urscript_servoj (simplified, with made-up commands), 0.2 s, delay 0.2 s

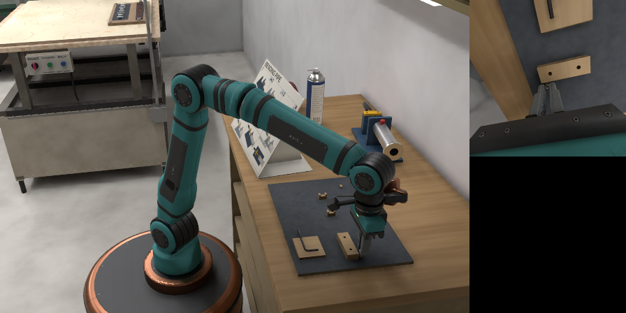R joints 47 11 93 0 76 -45, 542 -517 36, 0 0 -100, 3 100 0, 9. Base. Camera 94 -1432 863, 12 86 -49, 99 -15 -3
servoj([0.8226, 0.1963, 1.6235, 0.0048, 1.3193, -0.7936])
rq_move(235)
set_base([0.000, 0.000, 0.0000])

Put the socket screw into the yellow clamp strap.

servoj([0.8056, 0.1798, 1.5838, 0.0013, 1.3745, -0.8281])
rq_move(255)
set_base([0.000, 0.000, -0.0003])
